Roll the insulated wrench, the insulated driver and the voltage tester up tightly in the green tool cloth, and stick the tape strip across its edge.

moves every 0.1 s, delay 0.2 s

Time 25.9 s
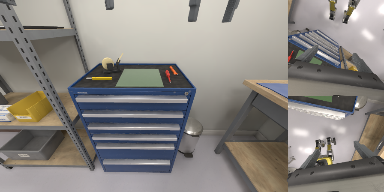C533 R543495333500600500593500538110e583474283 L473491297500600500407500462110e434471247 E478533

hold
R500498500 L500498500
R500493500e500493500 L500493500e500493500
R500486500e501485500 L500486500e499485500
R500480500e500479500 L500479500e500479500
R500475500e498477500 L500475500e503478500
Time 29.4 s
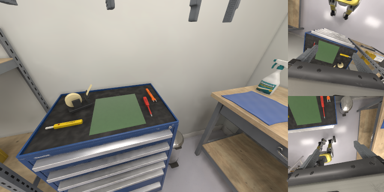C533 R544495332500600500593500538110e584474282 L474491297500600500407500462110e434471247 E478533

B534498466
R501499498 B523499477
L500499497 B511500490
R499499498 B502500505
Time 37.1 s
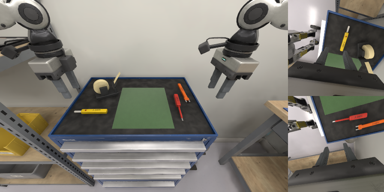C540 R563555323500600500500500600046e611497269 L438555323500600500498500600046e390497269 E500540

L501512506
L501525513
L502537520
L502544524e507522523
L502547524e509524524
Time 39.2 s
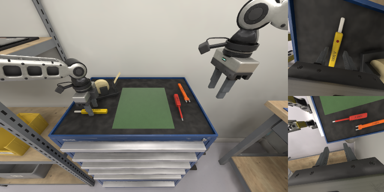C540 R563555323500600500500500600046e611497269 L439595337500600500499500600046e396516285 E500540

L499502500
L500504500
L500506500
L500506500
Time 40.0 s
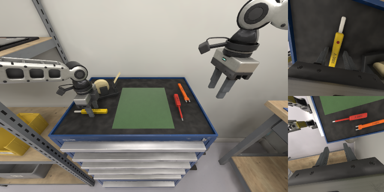C540 R563555323500600500500500600046e611497269 L439597337500600500499500600046e396517285 E500540

L500500500
hold
hold
hold
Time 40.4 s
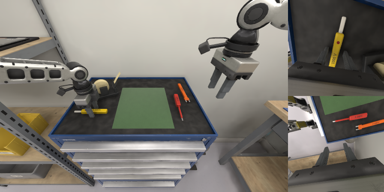C540 R563555323500600500500500600046e611497269 L439598337500600500499500600046e396517285 E500540

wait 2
L500498500
L500497500500500500469
L500497500
hold
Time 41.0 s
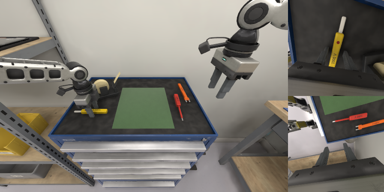C540 R563555323500600500500500600046e611497269 L439597337500600500499500600046e396517285 E500540

hold
L500500500500500500490
L500500500500500500490
L500500500500500500490
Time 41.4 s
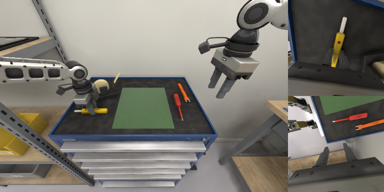C540 R563555323500600500500500600046e611497269 L439597337500600500499500600020e396517285 E500540

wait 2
L503487501
L509476503
L525477507
L541486511e529493521
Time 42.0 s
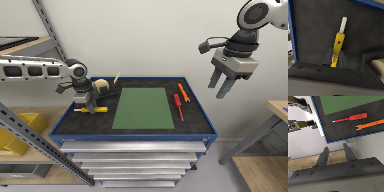C540 R563555323500600500500500600046e611497269 L440593338500600500499500600020e396516285 E500540

L552494514e539495526
L554498515e542499525
L554500514e544502523
L554500514e546503520
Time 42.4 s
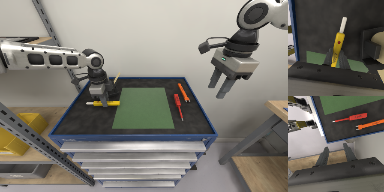C540 R563555323500600500500500600046e611497269 L455588342500600500499500600020e407513292 E500540

L555500515500501500500e549507517
L555500515e551510514
L552502514e551511510
L547504513e549513506
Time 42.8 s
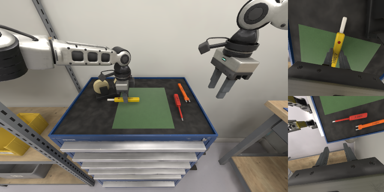C540 R563555323501600500500500600046e611497269 L482588349500600499500501600020e427515301 E500540

L534511509e538514503
L519517506
L507516503
L501512501
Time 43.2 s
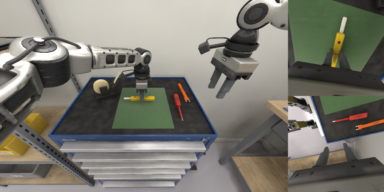C540 R563555323500600500500500600046e611497269 L499591353499600499500501600020e448520304 E500540

L499507500
L499505500500500500514
L499502500500500500503
hold
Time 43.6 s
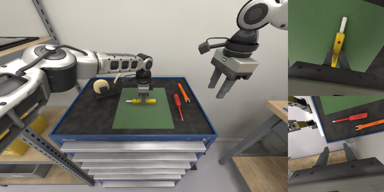C540 R563555323500600500500500600046e611497269 L500596354500600500500500600020e450524304 E500540

L500500500500500500506
hold
L500500500
hold
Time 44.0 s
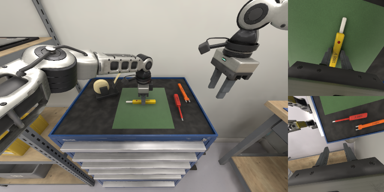C540 R563555323500600500500500600046e611497269 L500596354500600500500500600028e450524304 E500540

hold
R496506510500502500500 L497486499
R492513521500507500503 L491473496500500500503
R489519529500521500503 L475470488
R487520532500536500493 L459476480500500500495e448473492
R487521533500544500500e477508527 L449481475e442474487
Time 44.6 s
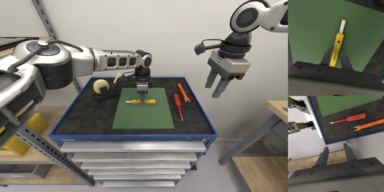C540 R561558327500600500504500600049e608498273 L498591353500600500500500600031e447521304 E500540

R487521533501545500496 L447485473e442480482
R487521534501545500500 L447487473e445484478
R487521534501545500500 L446487473e446488473
R487521533500545500500e473518524 L446486472e448491469
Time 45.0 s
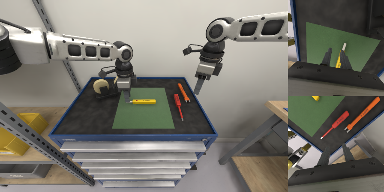C540 R556567341500600499559500581039e599500284 L479582343500600501500499600026e424510299 E500540

R488521533500545500497e473523523 L446487472499500500497e451495466
R488522533501541500507 L446487473e454498462
R488523531501534500500 L446487474e458502460
R491525523501520500500 L451488475e464505461
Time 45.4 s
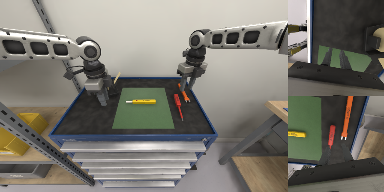C540 R551575354500600499594500534036e586507295 L459577333500600501500499600024e402506286 E500540

R495524514 L459490479e472506466
R499515507501501500500 L476494487
L491498495
hold
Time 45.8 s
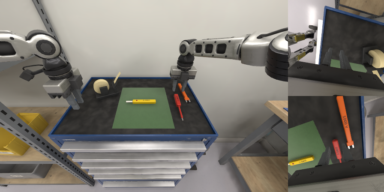C540 R547586365500600499600500494036e575516301 L436571321501600501500499600023e386508269 E500540

R500500500500500500500
R500501500
R499511499
R498520499
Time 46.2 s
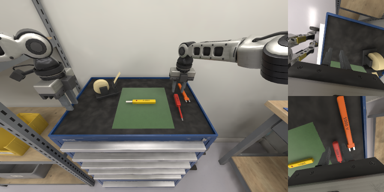C540 R547587366500600500600500494036e574516301 L433570320500600500500500600023e384508268 E500540

R499521499
R500515500
R500509500
R500506500
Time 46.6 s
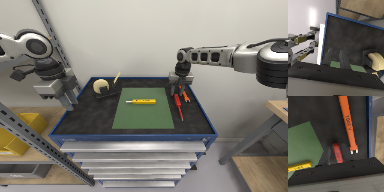C540 R546594366500600499600500494036e574520302 L433570320500600500500500600023e384508268 E500540

R500503500
hold
R500500500500500500479
hold
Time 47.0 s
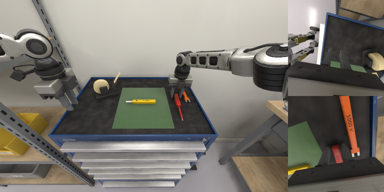C540 R546597366500600500600500494036e574522302 L433570320500600500500500600023e384508268 E500540

hold
hold
R500500500500500500490
R500500500500500500490
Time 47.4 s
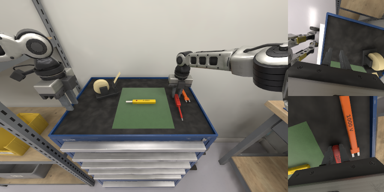C540 R546597366500600500600500494021e574522302 L433570320500600500500500600023e384508268 E500540

R500500500500500500490
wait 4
R499488500500506500500
R498477499500515500500
R495472499500528500500
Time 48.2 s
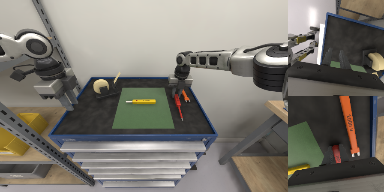C540 R546597366500600499600500493021e574522302 L433570320500600500500500600023e384508268 E500540

R490476498500538500500
R482482496499543500500
R477487495499544500500
R474493495500544500500
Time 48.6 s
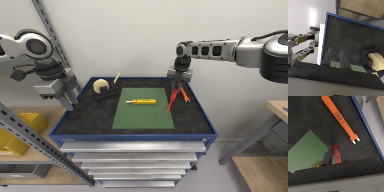C540 R543586365500600500587500450021e574516301 L433570320500600500500500600023e384508268 E500540

R473498495500545500500
R472501494500545500500
R472501494500542500500
R473503494500530500500
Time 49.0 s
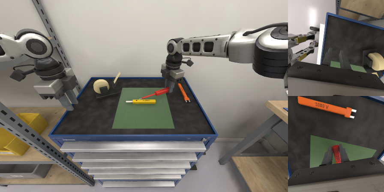C540 R532583363500600500538500407021e569513302 L433570320500600500500500600023e384508268 E500540

R475507495500516501500
R485514497500506501500
R495519499500502500500
R500520500
